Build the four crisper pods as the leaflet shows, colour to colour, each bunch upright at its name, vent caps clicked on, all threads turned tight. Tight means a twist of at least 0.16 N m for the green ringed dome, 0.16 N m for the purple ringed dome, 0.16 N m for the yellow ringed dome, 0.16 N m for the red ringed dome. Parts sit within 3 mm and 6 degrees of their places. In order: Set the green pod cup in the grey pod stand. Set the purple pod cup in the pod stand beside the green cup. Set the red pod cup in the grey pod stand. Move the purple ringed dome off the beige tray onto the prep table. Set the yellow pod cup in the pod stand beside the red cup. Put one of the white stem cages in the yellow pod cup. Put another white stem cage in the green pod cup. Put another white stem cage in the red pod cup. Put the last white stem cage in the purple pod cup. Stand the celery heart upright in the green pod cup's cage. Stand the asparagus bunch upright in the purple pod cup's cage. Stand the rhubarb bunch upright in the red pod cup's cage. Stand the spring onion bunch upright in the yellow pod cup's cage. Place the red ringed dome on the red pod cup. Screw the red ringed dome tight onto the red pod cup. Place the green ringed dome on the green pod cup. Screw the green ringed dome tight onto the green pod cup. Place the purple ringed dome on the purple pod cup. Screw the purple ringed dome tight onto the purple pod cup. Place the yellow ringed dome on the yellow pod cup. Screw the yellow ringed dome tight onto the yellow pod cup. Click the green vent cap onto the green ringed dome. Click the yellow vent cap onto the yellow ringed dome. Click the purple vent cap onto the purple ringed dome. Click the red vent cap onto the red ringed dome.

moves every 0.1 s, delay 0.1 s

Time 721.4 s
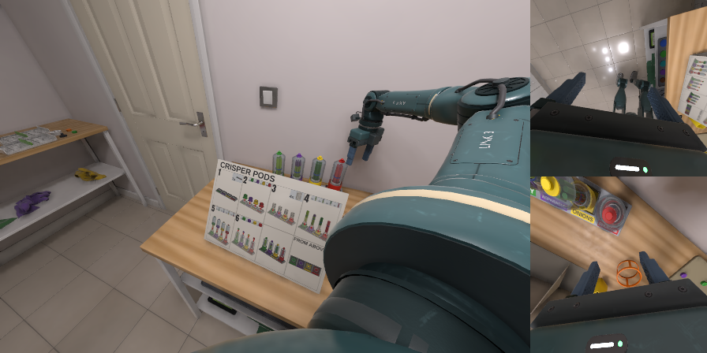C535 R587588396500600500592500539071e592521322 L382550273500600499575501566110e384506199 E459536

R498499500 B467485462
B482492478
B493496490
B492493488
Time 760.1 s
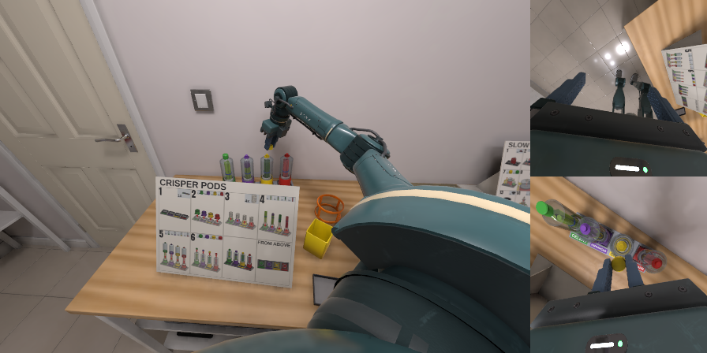C535 R504583416478594526575499567024e560553344 L382550273500600499575501566110e385506199 E459536

hold
hold
R501500500
hold
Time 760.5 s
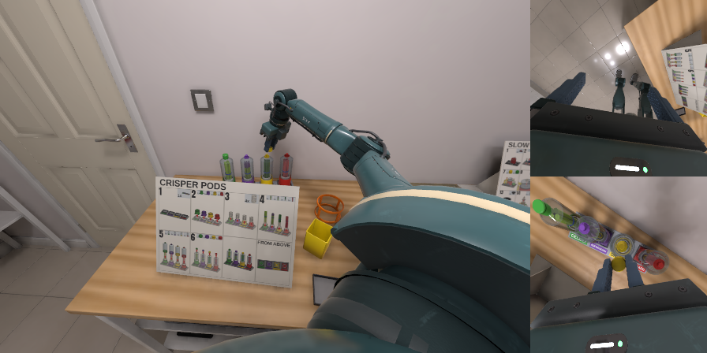C535 R504584417478594526575500566024e560553344 L382550273500600499575501566110e385506199 E459536

hold
hold
hold
R500500500
hold
R501500500
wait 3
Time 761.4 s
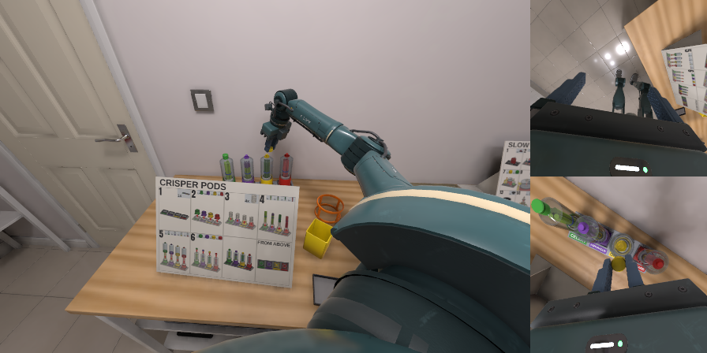C535 R504584417478594526575500566024e560553344 L382550273500600499575501566110e385506199 E459536

R497500507
R494501515
R492507516
R494513513500500500500
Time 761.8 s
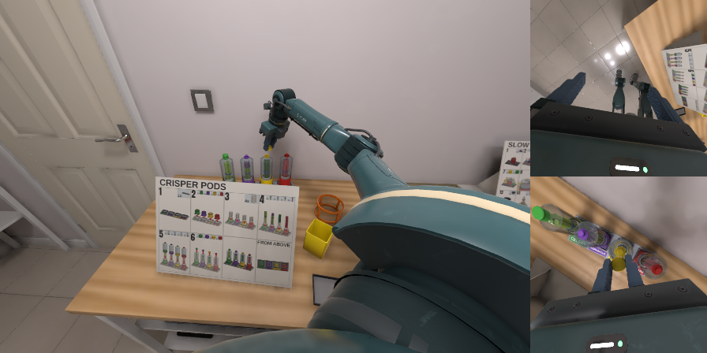C535 R502586421477594525575500566024e554552346 L382550273500600499575501566110e385506199 E459536

R497517507
R499518503
R500516500
R500510499
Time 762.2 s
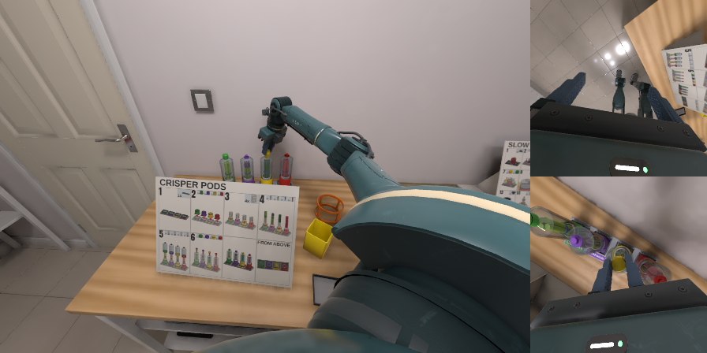C535 R501593423477594526575500566024e552555346 L382550273500600499575501566110e385506199 E459536

R500505500
hold
R500500500
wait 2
R500502500
R500505500
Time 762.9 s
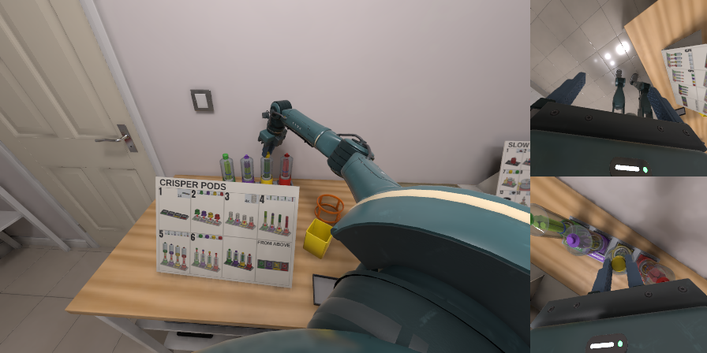C535 R501594423477594526575500566024e552555345 L382550273500600499575501566110e385506199 E459536

R500507500
R501509500
R501512500
R501514500
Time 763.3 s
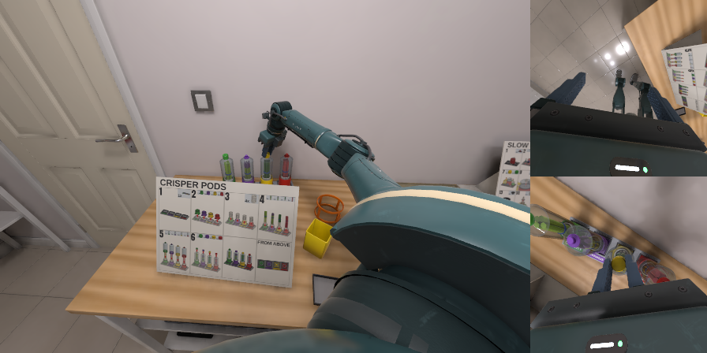C535 R501595424476593527575500566024e553556346 L382550273500600499575501566110e385506200 E459536

R501516500
R501518500
R501520500
R502522500
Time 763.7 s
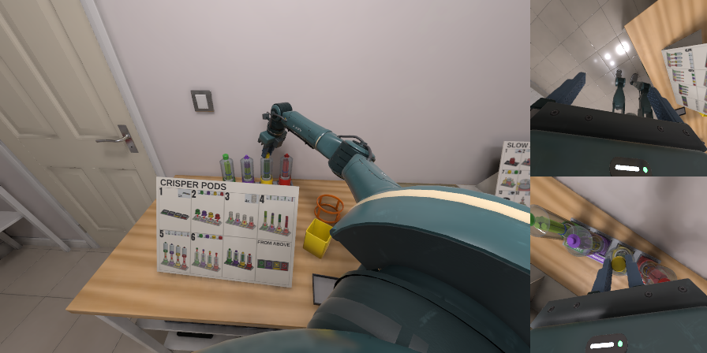C535 R501596424475593528575500566025e553556346 L382550273500600499575500566110e384506200 E459536

R502523499
R500503502500500500500
R501503501498500498500
hold
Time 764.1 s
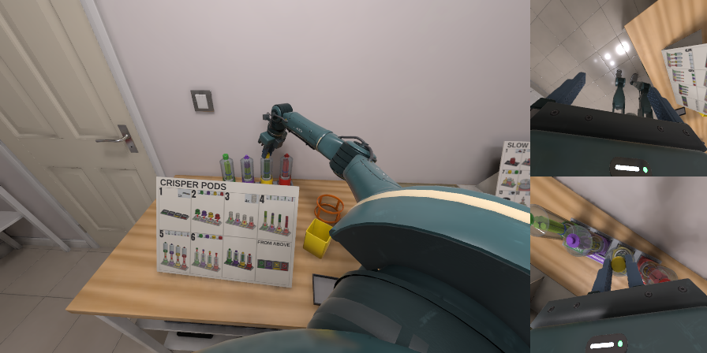C535 R501595423476593526575501566024e553556345 L382550273500600499575501566110e385506199 E459536

hold
L500500500
hold
R500501501500500500500
hold
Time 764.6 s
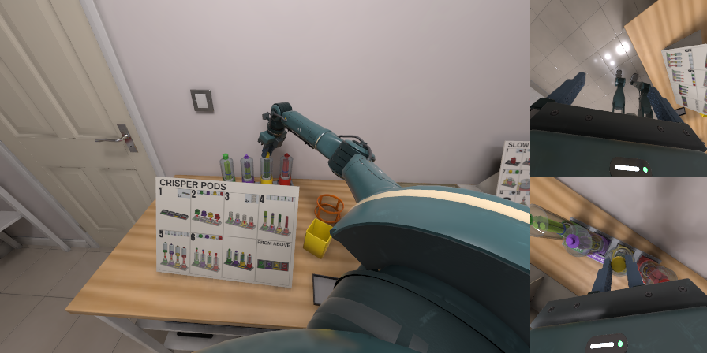C535 R501595423476593526575501566024e553556345 L382550273500600499575501566110e385506199 E459536

R500501500
hold
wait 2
R500501501500500500513
hold
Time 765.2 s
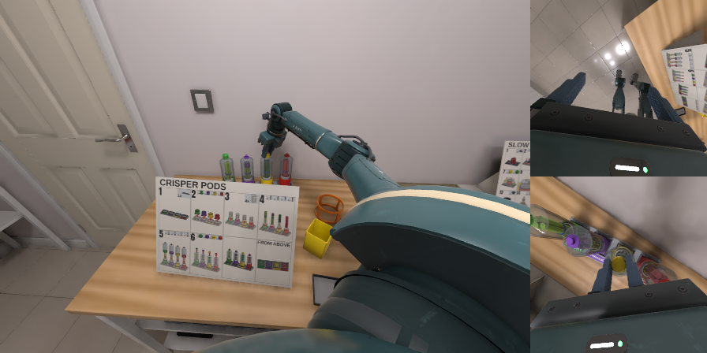C535 R501595423476593527575501566025e553556345 L382550273500600499575501566110e385506199 E459536

hold
hold
R501496499499500499500
R503489499
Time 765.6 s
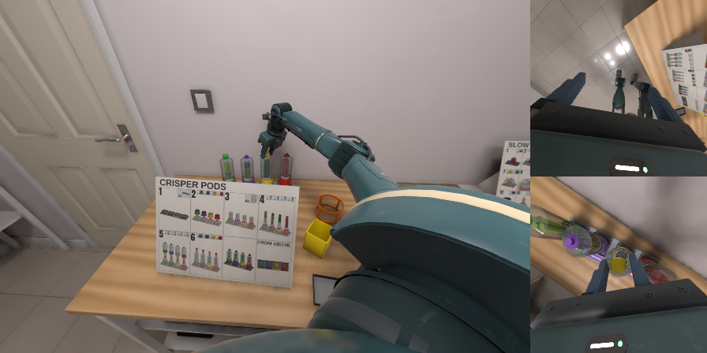C535 R501595423476594526575501566037e552556345 L382550273500600499575501566110e385506199 E459536

R510479498500503499500
R524469497501509500500
R539467497502514502507
R552478496503518502500
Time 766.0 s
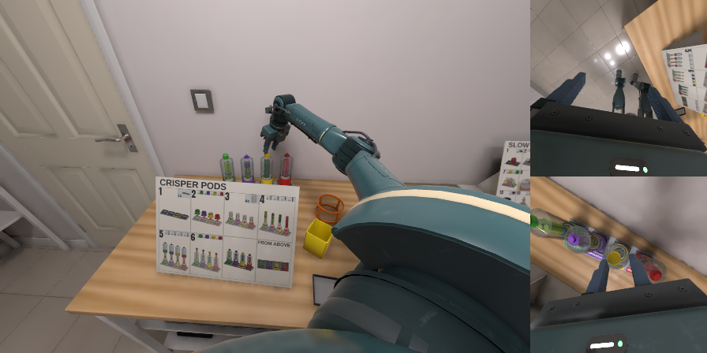C535 R508585422479593529580500560037e561552344 L382550273500600499575501566110e385506199 E459536

R560492494503520502500
R562501494503521502500
R562506494503522502500
R561511494504522501500
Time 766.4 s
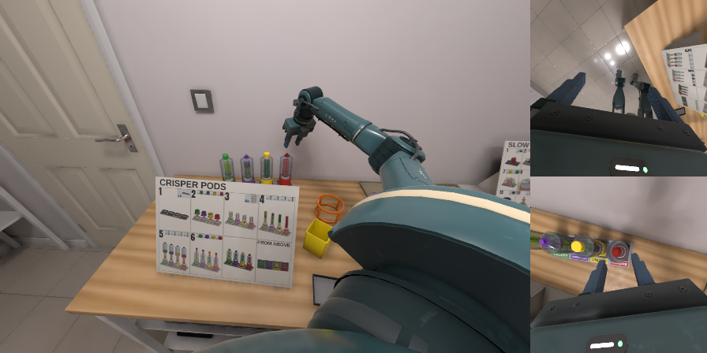C535 R537583420488591540596500529044e582549335 L382550273500600499575501566110e385506199 E459536

R561513494504521500500
R561515493503520500500
R561516493504521500500
R561516493504521500500
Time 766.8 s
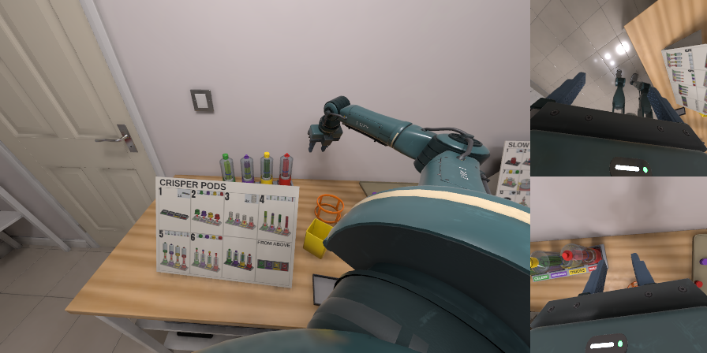C535 R564589417502588547600500497044e596541323 L382550273500600499575501566110e385506199 E459536

R561516493504521500500
R561516493504521499500
R561517493503521498500
R560519493503520498500
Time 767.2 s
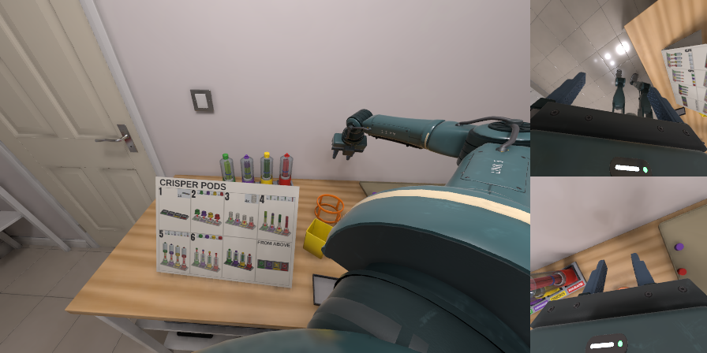C535 R587595414516585549595500470044e601533317 L382550273500600499575501566110e385506199 E459536

R558523493503520498500
R557526492503519498500
R554530492503518498500
R551535492503517498500
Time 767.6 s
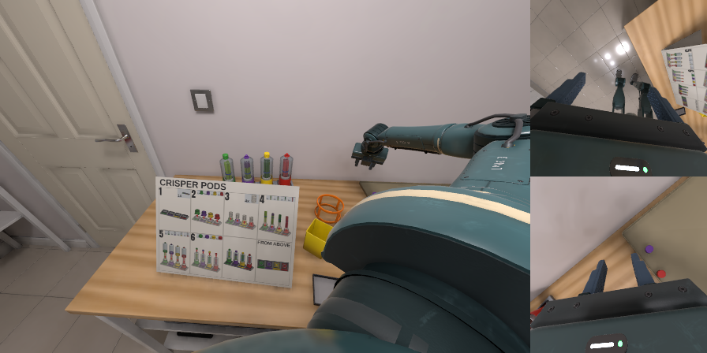C535 R615607411534582546581500441044e601533316 L382550273500600499575501566110e385506199 E459536

R545542493502516498500
R536548495502513498500
R525549496501509498500
R514542497501505499500
